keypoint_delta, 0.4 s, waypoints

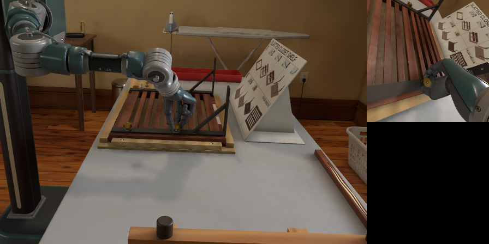R -4 400 960, 1 100 -1, 59 0 81, 17, tips 15 31 124, 24 63 125, 6 63 125, -10 43 56, -22 42 51. Base. Camera 464, 2 38 93, 100 -5 0

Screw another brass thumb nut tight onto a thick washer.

R503500502503499505493499500t500499500i500500500m499501500r500500500l500500500 B500500500
